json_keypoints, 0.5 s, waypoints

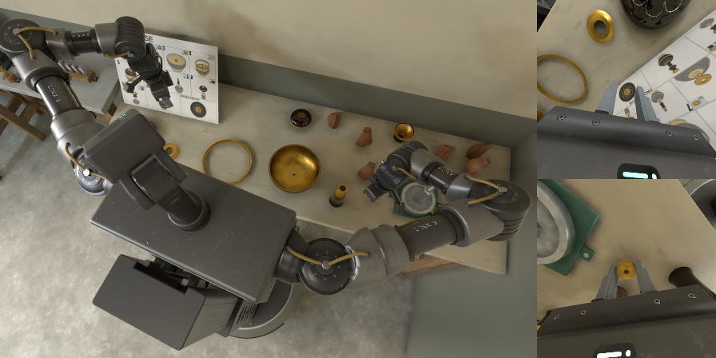R 421 -365 41, 1 0 -100, -85 52 -1, 31. L 418 415 182, 0 0 -100, 71 70 0, 31. Base. Camera -14 -215 1098, 30 19 -93, 41 -91 -5
{"right": {"points": [420.3, -365.7, 160.8, 442.9, -378.7, 40.9, 399.5, -352.0, 40.6]}, "left": {"points": [417.4, 415.3, 301.9, 435.7, 432.6, 181.8, 399.8, 396.9, 181.9]}, "base": [0.0, 0.0, 0.000]}

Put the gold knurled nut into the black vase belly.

{"right": {"points": [419.3, -365.6, 296.4, 428.5, -370.7, 176.4, 411.5, -360.2, 176.3]}, "left": {"points": [417.0, 415.5, 301.9, 435.3, 432.8, 181.9, 399.4, 397.2, 182.0]}}
